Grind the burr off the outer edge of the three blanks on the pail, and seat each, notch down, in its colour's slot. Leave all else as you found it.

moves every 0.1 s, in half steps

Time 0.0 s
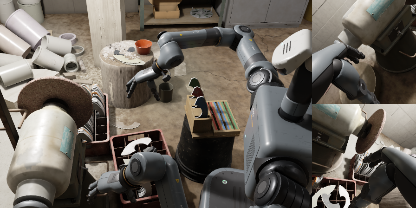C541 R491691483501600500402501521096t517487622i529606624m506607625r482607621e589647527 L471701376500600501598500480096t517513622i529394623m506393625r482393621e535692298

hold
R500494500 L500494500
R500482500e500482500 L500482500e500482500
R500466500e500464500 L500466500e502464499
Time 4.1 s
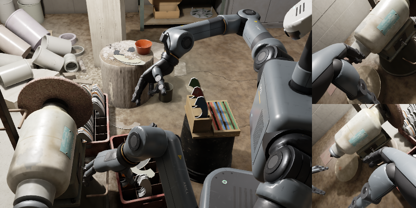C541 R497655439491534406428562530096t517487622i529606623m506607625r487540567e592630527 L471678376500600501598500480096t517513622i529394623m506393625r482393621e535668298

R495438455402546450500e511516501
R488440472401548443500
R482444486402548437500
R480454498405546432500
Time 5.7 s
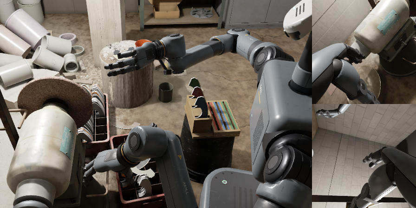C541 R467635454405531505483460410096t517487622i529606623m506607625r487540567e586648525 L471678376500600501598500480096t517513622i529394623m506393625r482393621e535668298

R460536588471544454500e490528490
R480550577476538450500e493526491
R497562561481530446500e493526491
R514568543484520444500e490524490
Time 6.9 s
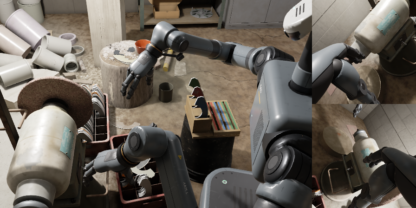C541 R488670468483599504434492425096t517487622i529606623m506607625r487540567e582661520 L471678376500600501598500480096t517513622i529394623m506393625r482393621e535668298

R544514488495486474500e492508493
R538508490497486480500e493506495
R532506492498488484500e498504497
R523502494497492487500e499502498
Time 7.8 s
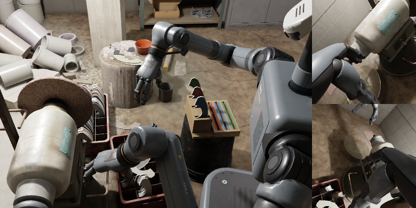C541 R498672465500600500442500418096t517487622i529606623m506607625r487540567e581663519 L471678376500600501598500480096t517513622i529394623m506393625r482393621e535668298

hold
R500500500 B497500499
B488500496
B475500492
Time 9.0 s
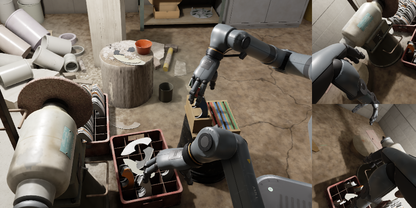C541 R550672464500600500434500425096t517487622i529606623m506607625r487540567e639663509 L515678378500600501595501470096t517513622i529394623m506393625r482393621e570668294

B475500494
B489500498
B500500495
B506500485
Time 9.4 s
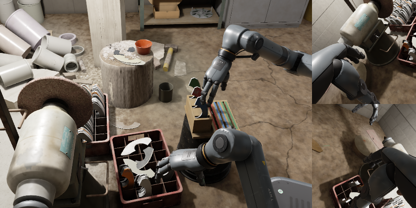C541 R557672463500600500433500426096t517487622i529606623m506607625r487540567e647663507 L521678378500600501595501469096t517513622i529394623m506393625r482393621e575668293

B510500472
R501500502 L501500502 B513500459
B517499449
R501500502 L500500503 B520499440
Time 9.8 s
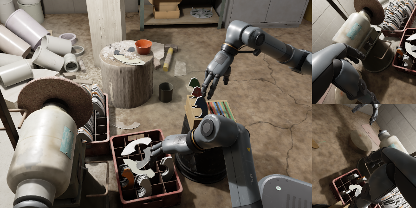C541 R561672476500600500426500433096t517487622i529606623m506607625r487540567e655663510 L516678395500600501591500459096t517513622i529394623m506393625r482393621e561668304

B523499433
R501500502 B525498428
L501500502 B526498422
B526498420
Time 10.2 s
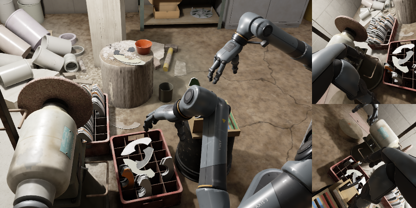C541 R574672498500600500413500450096t517487622i529606623m506607625r487540567e672663511 L512678429500600501580500440096t517513622i529394623m506393625r482393621e537668331

B527498421
B527498423
B526498425
B523498430
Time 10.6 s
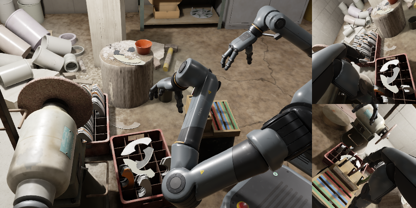C541 R592672519500600500404500472096t517487622i529606623m506607625r487540567e691663509 L516678466501600501564500424096t517513622i529394623m506393625r482393621e518668365

B521498438
B519499447
L499500498 B515499458
R499500498 B511499468
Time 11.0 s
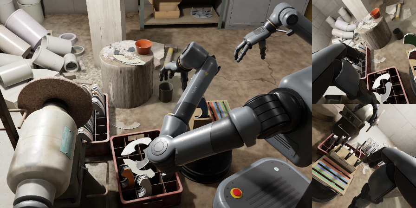C541 R608672531500600500401500488096t517487622i529606623m506607625r487540567e704663505 L524678491501600500551500414096t517513622i529394623m506393625r482393621e509668391

R499498498 B508499478
L499500498 B504499490
R497500500 L498500497
hold
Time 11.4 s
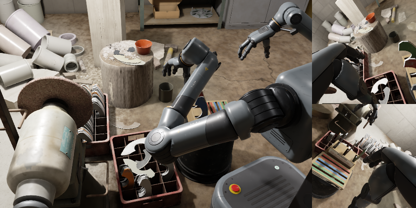C541 R612672534500600500400500492096t517487622i529606623m506607625r487540567e707663504 L527678497501600501547500412096t517513622i529394623m506393625r482393621e508668397

hold
hold
hold
R496516495t500502501i500499501m500498500 L488512484499496508500t500499501i500501501m500502500r500502500 B500500500
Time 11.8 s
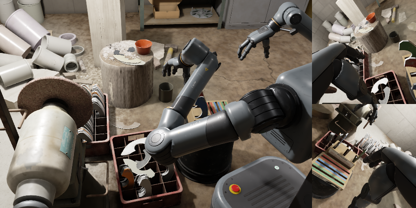C541 R611672533500600500400500492096t517487622i529606623m506607625r487540567e707663504 L527678497501600501548500412096t517513622i529394623m506393625r482393621e508668397

R492534493t500507502i499493501m500493500 L474524470496492518500t500493502i499507501m500507500r501507500
R489544493t500511502i499489501m500488500 L462536459495488527500t500489501i499511501m500512500r501512500
R491544495t500510501i499486501m500488500 L456542451496486531500t500486501i499514500m500512500r501512500
R491544492500498500500t500512500i499488500m500488500 L452546446495484532500t500488500i499512500m500512500r501512500
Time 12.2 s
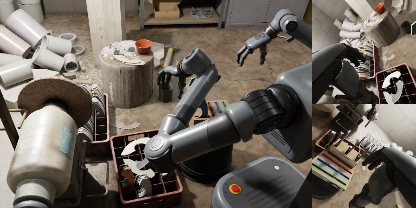C541 R610680532500600500400500492080t517498624i528594625m506595625r487540567e707666502 L518685488483599498554507416079t517501624i528407625m506405625r483405621e508667387

R490544490t500510500i499489500m500488500 L452546446493484533500t500489500i499512500m500512500r501512500
R489544493t500510500i499489500m500488500 L452546449493484533500t500488500i499513500m500512500r501512500
R489544493t500511500i499489500m500488500 L452548449495484532500t500487500i499512500m500512500r501512500
R492542493t500510500i499489500m500488500 L451550447493486533500t500489500i499512500m500512500r501512500
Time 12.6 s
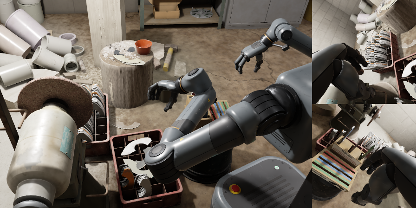C541 R607690530500600500400500491053t517510624i526579625m506580625r487540567e707669500 L507695477461592491561518423049t517486624i526423625m506420625r484420621e509664377

R492538493t500509500i499488500m500488500 L449550446492488535500t500491500i500505500m500512500r501511500e503482465
R493524495t500509500i499487500m500488500 L449552446492492535500t500492500i500505500m500505500r500505500e501478466
Rt500510500i499494500m500493500 L448556444488498533500t500497500i500504500m500504500r500504500
R500500500t500511500i500495500m500495500 L449558446484504531500t500497500
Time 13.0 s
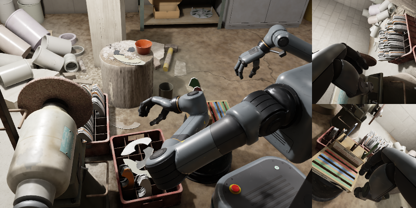C541 R606695530500600500400500491027t517522624i525565625m506566625r487540567e707671498 L495706465440578482559529425030t517477624i526431625m506430625r485430621e509660370

Rt500503499i500496499m500497499 L452558449481508531500t500495499i500503500m500503500
Rt501513496i499490497m500491497r500500498 L456556454478514527500t500498500i500501500m500501500
Rt500504500i500499500m500498500r500500501 L458554454477516523500
Rt500509498i500497499m500498499r500500499 L460552455477518523500i500499500
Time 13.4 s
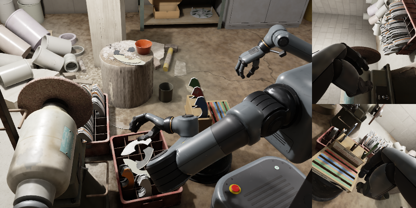C541 R606695530500600500400500491009t518533622i525558623m506559623r487540566e707671498 L484717454424561478546527416025t517474624i525433625m506432625r486432621e510656365

Rt499496501i500504501m500503501r500500501 L461552457479518522500
Rt499497501m500502501 L459552458478518520500
L461552457476518521500e499494498
L460554455476518521500
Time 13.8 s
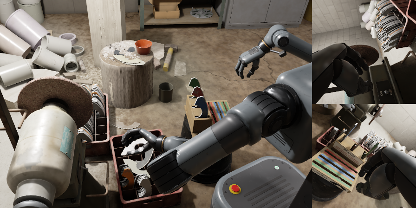C541 R606695530500600500400500491014t517531623i525562624m506562624r487540567e707671498 L475728445412543480530519406026t517475624i525432625m506432625r486432621e510654363

L460552455479518522500
L460552455479516522500
L461552457478516520500
L466546463478516517500
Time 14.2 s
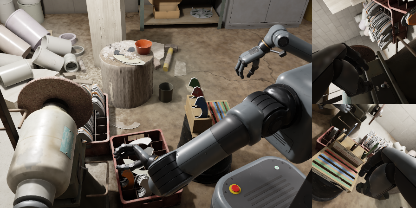C541 R606695530500600500400500491015t516531624i525562624m506562624r487540567e707671498 L466739436404525486516507401026t517475624i525432625m506432625r486432621e511657363

L474534470484512515500
L485518484493506508500
L495506494498502501500
hold
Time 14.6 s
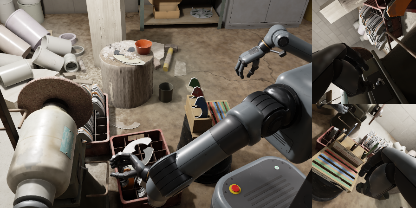C541 R606695530500600500400500491015t516531624i525562624m506562624r487540567e707671498 L463743432402517491509500400026t517475624i525432625m506432625r486432621e512659364

hold
L482514499
L462530500
L446544499
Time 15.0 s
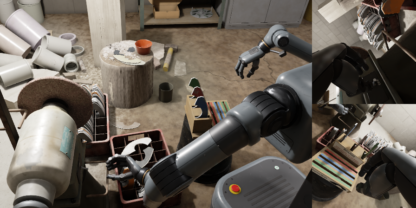C541 R606695530500600500400500491015t516531624i525562624m506562624r487540567e707671498 L457747432402517491510500400026t517475624i525432625m506432625r486432621e512661365

L438552496
L433554497
L435550498
L438534496
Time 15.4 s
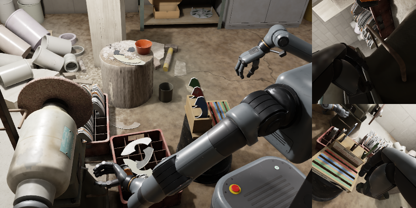C541 R606695530500600500400500491015t516531624i525562624m506562624r487540567e707671498 L443758432402517491510501400026t517475624i525432625m506432625r486432621e514670373

L447514494
L466492496
L487476500
L497468500
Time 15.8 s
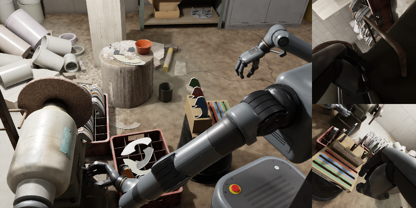C541 R606695530500600500400500491015t516531624i525562624m506562624r487540567e707671498 L437757431402518491510500400026t517475624i525432625m506432625r485431621e513671375

L504468499
L525476503e492476486
L555486505
L577474508
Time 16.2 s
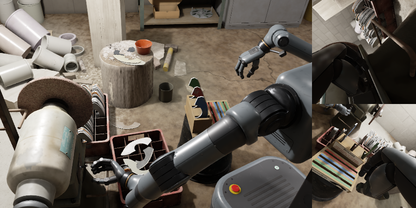C541 R606695530500600500400500491015t516531624i525562624m506562624r487540567e707671498 L443752432402518491510500400026t517475624i525432625m506432625r486432621e511665371

L583448508498500501500
L581438510
L570446508
L542468505
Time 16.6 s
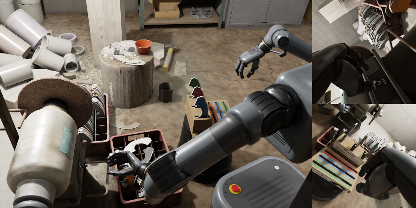C541 R606695530500600500400500491015t516531624i525562624m506562624r487540567e707671498 L461740433402518491510500400026t517475624i525432625m506432625r486432621e511657364

hold
hold
hold
hold
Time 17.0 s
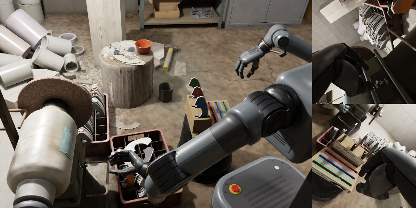C541 R606695530500600500400500491015t516531624i525562624m506562624r487540567e707671498 L462740433402517490510500400026t517475624i525432625m506432625r486432621e511656364

hold
hold
hold
L512480518500494497500
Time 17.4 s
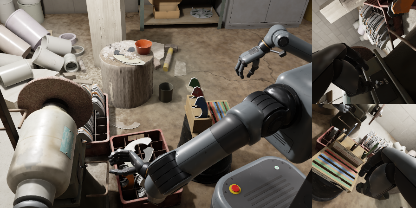C541 R606695530500600500400500491015t516531624i525562624m506562624r487540567e707671498 L462740434402518490510500401026t517475624i525432625m506432625r486432621e511656364

L523458538502486493500
L532438556504480492500
L538430567504478489500e491500520
L541426572504476486500e490506526
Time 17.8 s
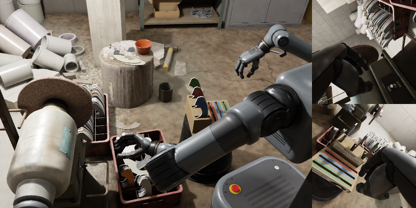C541 R606695530500600500400500491015t516531624i525562624m506562624r487540567e707671498 L469726446406525477524501403026t517475624i525432625m506432625r486432621e509655365

L540424570503476485500e492516532
L541426567504474479500e493520533
L538432561506476475500
L535442554506478472500
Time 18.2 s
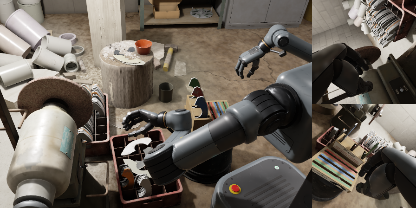C541 R606695530500600500400500491015t516531624i525562624m506562624r487540567e707671498 L477713458415539463539499408026t517475624i525432625m506432625r486432621e508658372

L530450545506480469500
L527454540507482467500
L525456539507484467500
L524458537508484468500
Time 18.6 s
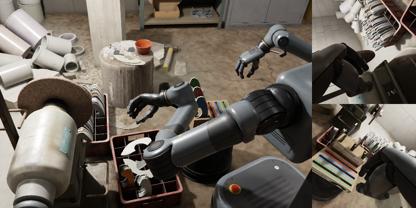C541 R606695530500600500400500491015t516531624i525562624m506562624r487540567e707671498 L484704466433559455550492414026t517475624i525432625m506432625r486432621e507662380

L524458537508482468500
L524458537507482467500
L524458537507484467500e498514552
L524458537506484469500e499510554
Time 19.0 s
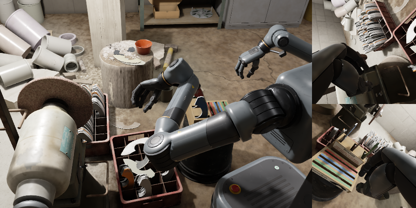C541 R606695530500600500400500491015t516531624i525562624m506562624r487540567e707671498 L491694475458577451558482421026t517475624i525432625m506432625r486432621e507666390

L524460537506482469500
L524460537507482467500e503506556
L523464535508484465500e493488546
L523468535510486467500e490478539
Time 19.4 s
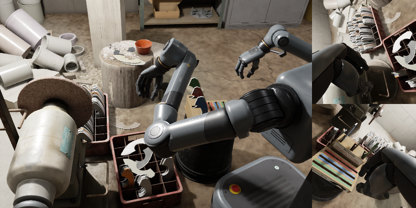C541 R606695530500600500400500491015t516531624i525562624m506562624r487540567e707671498 L496687482481586452562472426026t517475624i525432625m506432625r486432621e507667402

L523474538510488467500e490478533
L524482540512492467500e493482523
L522492541515494468500e496486514
L521502539517498466500e497490505
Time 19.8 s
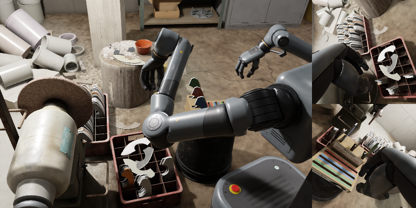C541 R606695530500600500400500491015t516531624i525562624m506562624r487540567e707671498 L503684492509591460557462427026t517475624i525432625m506432625r486432621e506663408

L521510539520500467500e497494500
L519514541521502468500e503508498
L518518539521502468500
L521522539521504468500
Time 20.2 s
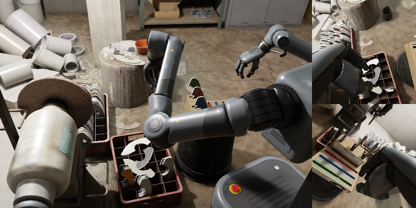C541 R606695530500600500400500491015t516531624i525562624m506562624r487540567e707671498 L508687501531591472546460421026t517475624i525432625m506432625r486432621e506664409

L520522538521504468500
L520522538521504468500
L519522541519502469500
L519522541519502469500
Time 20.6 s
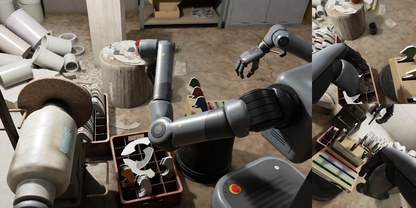C541 R606695530500600500400500491015t516531624i525562624m506562624r487540567e707671498 L514691510551584484535462414026t517475624i525432625m506432625r486432621e510670410

L521522539521504468500
L521522539521504468500
L521522539521502468500
L521524539519502469500
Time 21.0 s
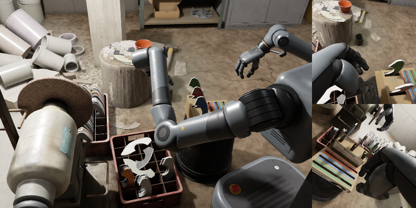C541 R606695530500600500400500491015t516531624i525562624m506562624r487540567e707671498 L519695519570571494524469408026t517475624i525432625m506432625r486432621e515676414

L521524539519502469500
L524524534522504470500
L531524526522504470500
L538524516522504470500
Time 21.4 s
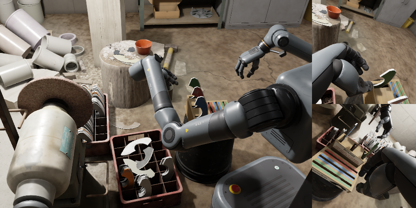C541 R606695530500600500400500491015t516531624i525562624m506562624r487540567e707671498 L524699525583556500516477404026t517475624i525432625m506432625r486432621e521681418

L542522508523504471500
L538520503521504478500
L531518501516502482500
L518510501510502490500
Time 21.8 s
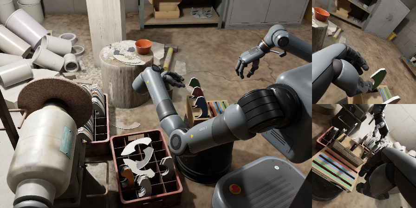C541 R606695530500600500400500491015t516531624i525562624m506562624r487540567e707671498 L533704527592539505510490401026t517475624i525432625m506432625r486432621e528687418

hold
hold
hold
hold
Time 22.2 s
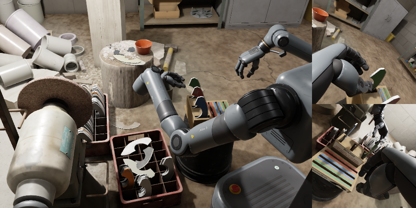C541 R606695530500600500400500491015t516531624i525562624m506562624r487540567e707671498 L533704527592539505509491401026t517475624i525432625m506432625r486432621e528687418

hold
hold
hold
hold
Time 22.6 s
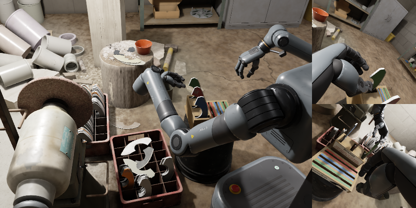C541 R606695530500600500400500491015t516531624i525562624m506562624r487540567e707671498 L533704527592539505509491401026t517475624i525432625m506432625r486432621e528687418

hold
hold
hold
L509506505501498492500
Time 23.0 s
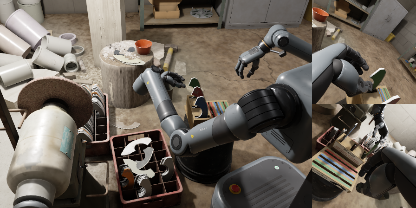C541 R606695530500600500400500491015t516531624i525562624m506562624r487540567e707671498 L533704527592539505509491401026t517475624i525432625m506432625r486432621e528687418

L519512511501498482500
L528516516503498475500
L533518520503498472500
L536520517503498475500
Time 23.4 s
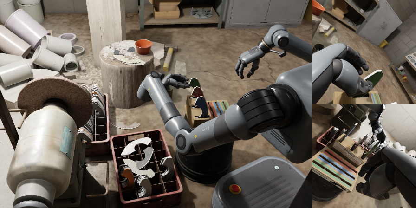C541 R606695530500600500400500491015t516531624i525562624m506562624r487540567e707671498 L540706531598521507509491401026t517475624i525432625m506432625r486432621e533689421

L537516514502498480500
L536510510501498489500
L532506505
L520502502
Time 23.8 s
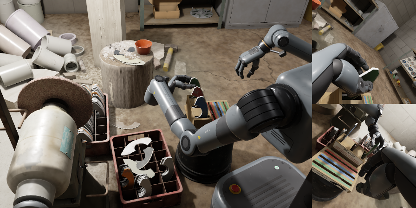C541 R606695530500600500400500491015t516531624i525562624m506562624r487540567e707671498 L547708532599514508509491401026t517475624i525432625m506432625r486432621e538692422

hold
hold
hold
hold
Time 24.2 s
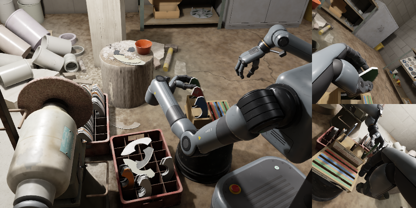C541 R606695530500600500400500491015t516531624i525562624m506562624r487540567e707671498 L547708532599514508509491401026t517475624i525432625m506432625r486432621e538692422

hold
hold
hold
L501502502t500495500i500504500m500504500r500504500
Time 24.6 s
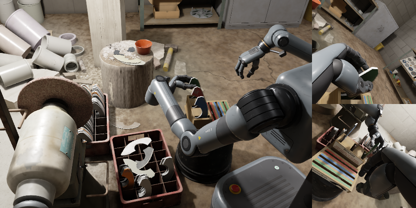C541 R606695530500600500400500491015t516531624i525562624m506562624r487540567e707671498 L547708532599514508509491401026t517475624i525432625m506432625r486432621e538692422

L501504504t500494500i500505500m500505500r500505500
Li500505500m500505500r500505500
Lt500495500i499505500m500505500r500506500
Lt500495500i499505500m500505500r500506500
